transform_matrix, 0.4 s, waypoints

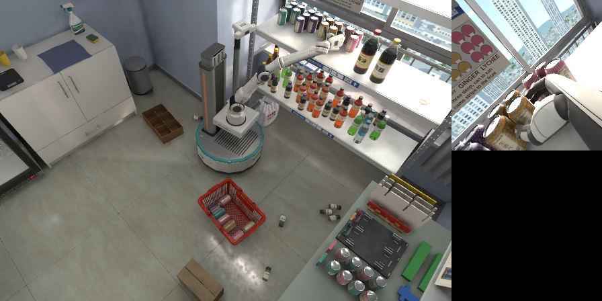R 469 597 1148, -54 80 -26, 83 56 0, 59, tips 22 26 176, 34 106 178, 9 107 178, -15 61 79, -31 59 72. Base. Camera 945 -1417 2333, -34 48 -81, 82 58 1
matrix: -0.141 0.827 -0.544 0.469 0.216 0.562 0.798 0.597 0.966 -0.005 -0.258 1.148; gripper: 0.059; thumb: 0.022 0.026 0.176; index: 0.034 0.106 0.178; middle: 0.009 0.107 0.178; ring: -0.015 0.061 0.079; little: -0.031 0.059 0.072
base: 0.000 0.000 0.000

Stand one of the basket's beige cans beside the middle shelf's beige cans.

matrix: -0.136 0.828 -0.544 0.469 0.223 0.561 0.797 0.598 0.965 -0.013 -0.261 1.146; gripper: 0.062; thumb: 0.022 0.025 0.176; index: 0.034 0.108 0.178; middle: 0.009 0.108 0.178; ring: -0.015 0.062 0.079
